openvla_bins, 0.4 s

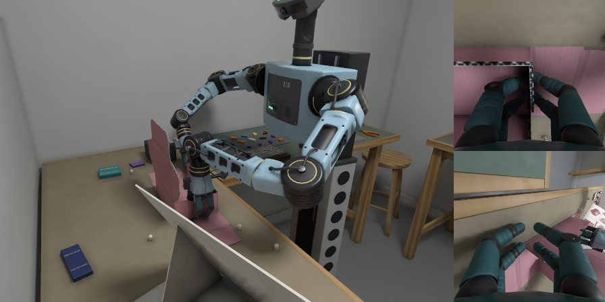R -129 65 1157, 31 89 -32, 34 -42 -84, 12, tips 19 -14 131, 19 14 131, -19 14 131, -19 -14 131. L -80 187 891, -1 93 37, 45 33 -83, 0, tips 19 9 130, 19 -4 129, -19 -6 130, -19 7 130. Base. Camera 521, 1 -93 -37

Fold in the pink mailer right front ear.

103 143 91 128 128 128 28 128 128 128 128 128 128 128 128 128 128 128 128 128 128 128 128 128 128 0 128 128 128 128 128 128 128 128 128 128 128 128 128 128 128
